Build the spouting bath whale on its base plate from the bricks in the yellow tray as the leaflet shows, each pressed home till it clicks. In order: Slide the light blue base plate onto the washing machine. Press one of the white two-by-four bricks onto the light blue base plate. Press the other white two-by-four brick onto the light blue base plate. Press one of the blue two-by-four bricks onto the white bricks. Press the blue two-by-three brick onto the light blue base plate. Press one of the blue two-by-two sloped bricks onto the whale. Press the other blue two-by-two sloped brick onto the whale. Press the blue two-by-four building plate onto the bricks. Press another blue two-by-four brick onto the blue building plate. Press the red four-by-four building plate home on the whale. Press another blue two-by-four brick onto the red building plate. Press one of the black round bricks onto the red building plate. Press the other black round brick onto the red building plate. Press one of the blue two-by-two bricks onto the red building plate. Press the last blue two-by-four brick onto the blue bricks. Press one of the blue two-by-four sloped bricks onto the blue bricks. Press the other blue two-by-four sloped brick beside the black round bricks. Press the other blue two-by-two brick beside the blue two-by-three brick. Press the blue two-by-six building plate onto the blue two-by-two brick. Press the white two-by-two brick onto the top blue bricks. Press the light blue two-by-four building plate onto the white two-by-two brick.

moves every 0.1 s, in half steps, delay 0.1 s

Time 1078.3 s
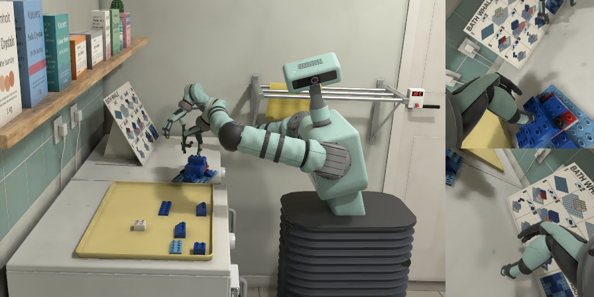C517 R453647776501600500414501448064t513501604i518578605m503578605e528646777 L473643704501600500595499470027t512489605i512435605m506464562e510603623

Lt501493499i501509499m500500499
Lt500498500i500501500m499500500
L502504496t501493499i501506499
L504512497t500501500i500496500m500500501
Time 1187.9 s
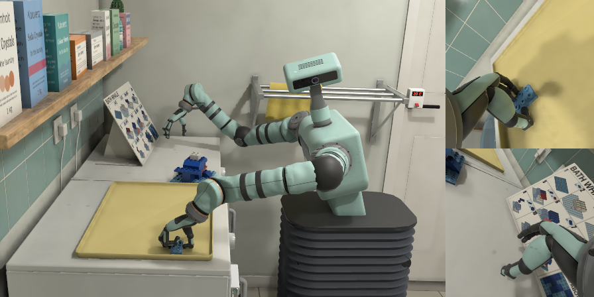C517 R453647776501600500414501448064t513501604i518578605m503578605e528646777 L471666557500600500600500503018t513483590i514442591m505463561e565602544

Lt501493498i501508498m500500497
hold
Lm500500497
hold
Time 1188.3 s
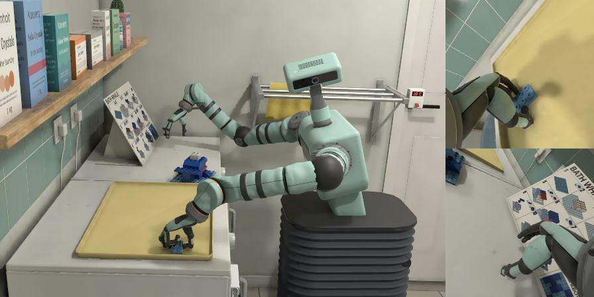C517 R453647776501600500414501448064t513501604i518578605m503578605e528646777 L471666557500600500600500502017t514482591i514442591m505463558e565602544

hold
L502494501m500500498
L502472501
L503446504500502500500
L505422525500518500500m500499498
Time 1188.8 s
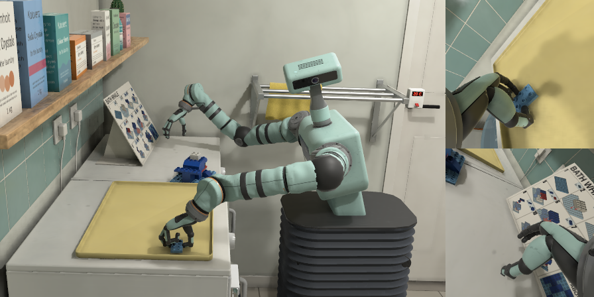C517 R453647776501600500414501448064t513501604i518578605m503578605e528647777 L471664557500600500600500503016t515481591i514442592m505463555e565602544

L504408554500534500500
L506418581500544500500
L507436605500546500500
L507452618501544498500
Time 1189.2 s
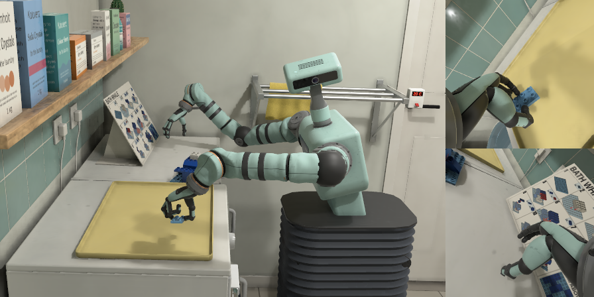C517 R453647776501600500414501448064t513501604i518578605m503578605e528646777 L471646567500600500598500481017t515481591i514442592m505462553e566599544

L507462623501544498500
L507470623500544500500
L508474625502542501500e439494527
L510478626503540499500
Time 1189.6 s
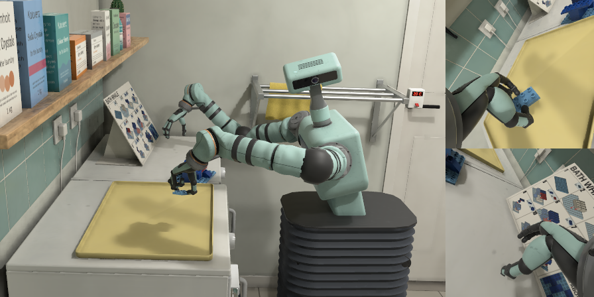C517 R453647776501600500414501448064t513501604i518578605m503578605e528646777 L472638593500600499586500449017t515481591i514442592m505462553e557599547

L509480623501540498500
L509484623500540500500
L508486625502540501500
L508488625502540501500e424500560
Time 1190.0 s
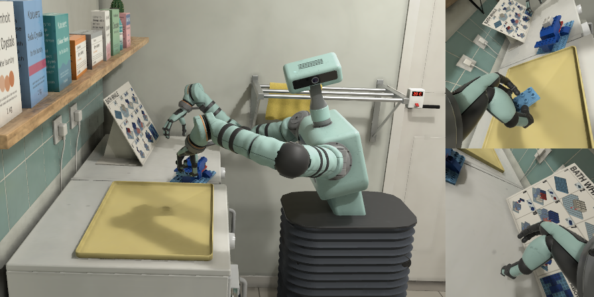C517 R453647776501600500414501448064t513501604i518578605m503578605e528646777 L474634621500600499567499426017t515481591i514442592m505462553e543598555

L509492623502540501500e427500568
L510494622502540501500
L510496622503540499500
L507496623502540501500
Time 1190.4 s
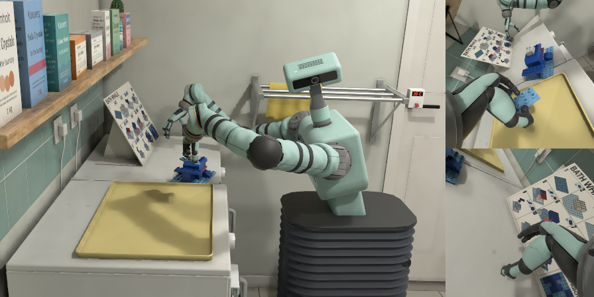C517 R453647776501600500414501448064t513501604i518578605m503578605e528647777 L475633649500600499541499409017t515481591i514442592m505462553e527598570

L507500623502540501500
L509502623502542501500t499494498i502510496
L510506622502544501500e458516622
L508512616502546501500
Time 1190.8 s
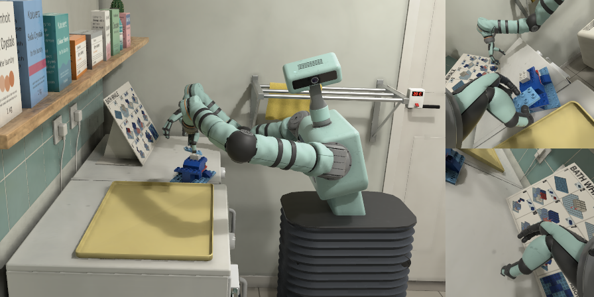C517 R453647776501600500414501448064t513501604i518578605m503578605e528647777 L476633673501600499514499401017t515481591i514442592m505462553e514601592

L507516605502548501500
L507526571502540501500
L504532536501526503500
L502520510501514503500
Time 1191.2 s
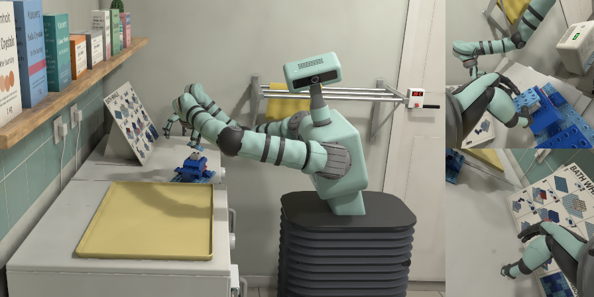C517 R453648776501600500414501448064t513501604i518578605m503578605e528646777 L478638699501600499475500403017t514481591i515442592m505462553e509606618

hold
hold
hold
L503498499
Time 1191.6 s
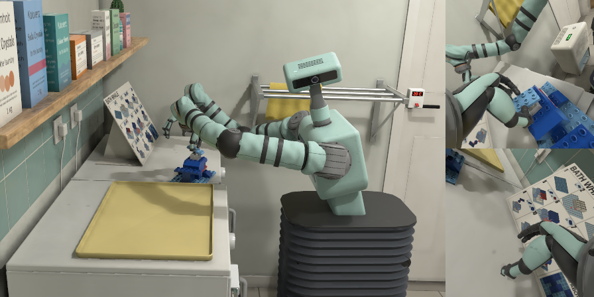C517 R453647776501600500414501448064t513501604i518578605m503578605e528646777 L478640701500600500469500405017t514481591i515442592m505462553e509608621

hold
hold
L503496495
hold
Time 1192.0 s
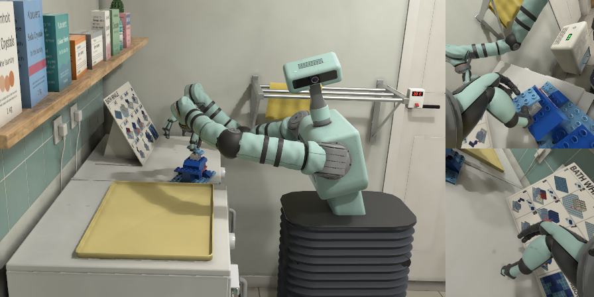C517 R453647776501600500414501448064t513501604i518578605m503578605e528646777 L478641701500600500469500405017t514481591i515442592m505462553e509608621

hold
L504498497
hold
L504500497502500496500
L502504496505500491500
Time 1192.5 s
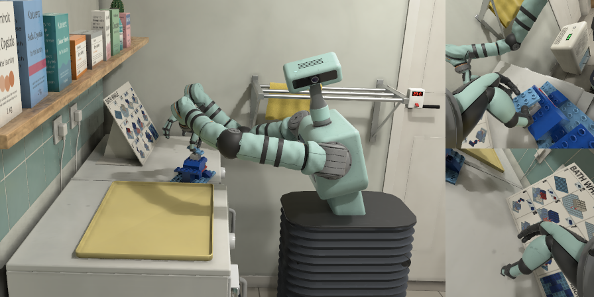C517 R453647776501600500414501448064t513501604i518578605m503578605e528646777 L478641701501600500469500405017t514481591i515442592m505462553e509608620

L502506496505502491500
L502502496503502495500e499522511
L504500497501500498500e498520508
L504504497
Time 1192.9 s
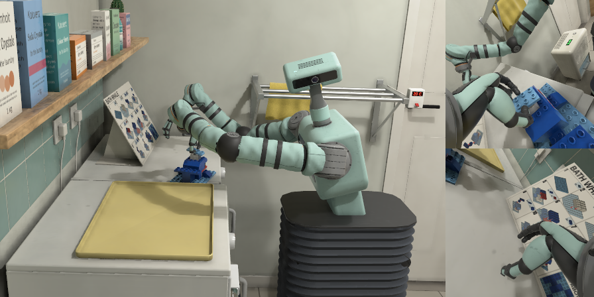C517 R453647776501600500414501448064t513501604i518578605m503578605e528646777 L478642701506600502469504405017t514481591i515442592m505462553e509611621

L503502499
L501500503
L500500500
L498500495
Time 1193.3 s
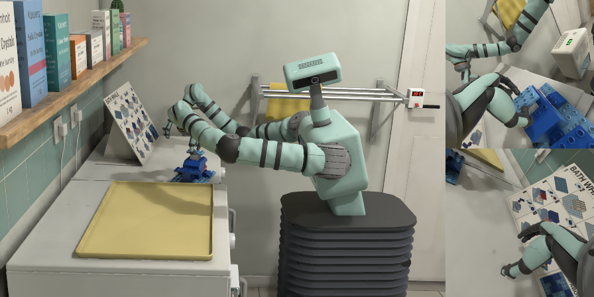C517 R453647776501600500414501448064t513501604i518578605m503578605e528646777 L478643701506600502469504405017t514481591i515442592m505462553e509612622

L500500491
L505500491
L508500493
L510500498
